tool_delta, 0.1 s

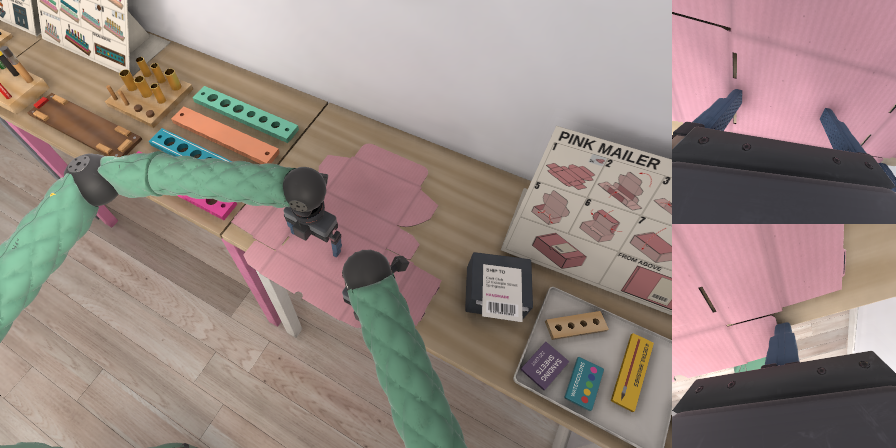R 24 946 328, 9 100 -5, 84 -10 -54, 0. L -111 944 525, 0 100 0, 84 0 -54, 110. Base. Camera 959, -6 86 51, 100 7 0

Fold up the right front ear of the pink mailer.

R501498495502500500500 L500500515500500500501 B500500500
